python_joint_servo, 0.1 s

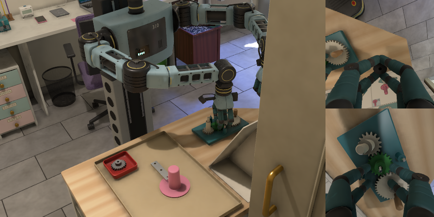R joints 86 4 -93 68 -92 85 97, 507 32 41, 0 0 -100, -84 54 0, 35, tips 18 -25 131, 19 26 131, -19 24 131, -19 -24 131. L joints 93 35 -93 73 -87 90 100, 572 204 102, 0 0 -100, 48 88 0, 0, tips 19 3 130, 19 -4 129, -19 -7 131, -19 6 131. Torso joints 661. Base. Camera 1233 -799 862, -66 50 -56, 64 77 -7
right.servo_j([1.505, 0.073, -1.630, 1.183, -1.611, 1.488, 1.685])
right.gripper.move(0.035)
right.move_thumb(0.018, -0.025, 0.131)
right.move_index(0.019, 0.026, 0.131)
right.move_middle(-0.019, 0.024, 0.131)
right.move_ring(-0.019, -0.024, 0.131)
left.servo_j([1.632, 0.603, -1.619, 1.270, -1.524, 1.571, 1.742])
left.gripper.move(0.000)
left.move_thumb(0.019, 0.003, 0.130)
left.move_index(0.019, -0.004, 0.129)
left.move_middle(-0.019, -0.007, 0.131)
left.move_ring(-0.019, 0.006, 0.131)
torso.move(0.661)
base.move(0.000, 0.000, 0.000)

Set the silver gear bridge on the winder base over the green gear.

right.servo_j([1.539, 0.081, -1.607, 1.198, -1.590, 1.523, 1.690])
right.gripper.move(0.034)
right.move_index(0.019, 0.025, 0.131)
right.move_middle(-0.019, 0.025, 0.131)
right.move_ring(-0.019, -0.025, 0.131)
left.servo_j([1.632, 0.603, -1.619, 1.271, -1.524, 1.571, 1.742])
left.move_thumb(0.018, 0.001, 0.128)
left.move_index(0.019, 0.001, 0.127)
left.move_middle(-0.019, 0.001, 0.127)
left.move_ring(-0.019, -0.002, 0.127)
